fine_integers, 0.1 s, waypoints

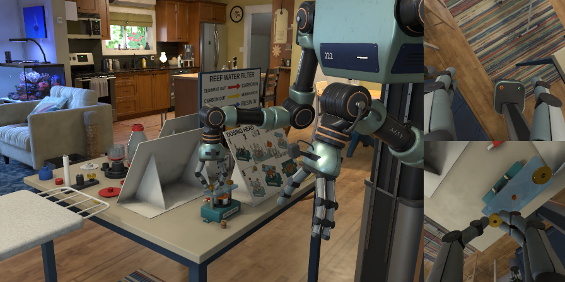R 379 -298 928, 0 0 -100, -99 16 0, 15, tips 0 -17 145, 12 15 146, -12 15 147. L 368 243 1062, 34 0 -94, 0 -100 0, 126, tips 0 75 145, 12 -74 147, -12 -74 147. Base. Camera 748 845 1386, -30 -92 -25, -95 31 1
37858,-29784,92799,-20405,23871,-1,1540,0,-1716,14549,1152,1519,14629,-1152,1548,14694,36811,24303,106233,30903,29,5490,12610,0,7514,14544,1151,-7408,14653,-1152,-7408,14653,0,0,0

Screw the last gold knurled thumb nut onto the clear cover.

37858,-29784,92399,-20334,23955,28,82,0,-669,14185,1151,880,14392,-1152,498,14313,36827,24319,106190,30934,33,5527,12610,0,7516,14543,1151,-7410,14652,-1152,-7410,14652,-100,-22,3
